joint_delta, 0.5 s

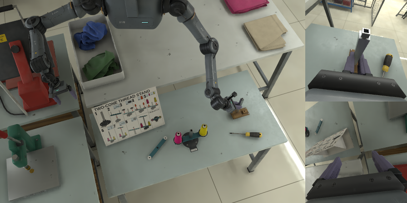R joints 60 71 -61 99 -75 2 -80, 484 -388 343, 17 28 -94, 27 -94 -23, 94. L joints 10 39 -25 60 32 -86 -89, 370 662 122, -28 74 -62, 94 35 -1, 15. Torso joints 546. Base. Camera 1384 242 1899, -50 -7 -86, -6 100 -4

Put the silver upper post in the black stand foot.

R500500500501501500500500 L483529505557505459489485
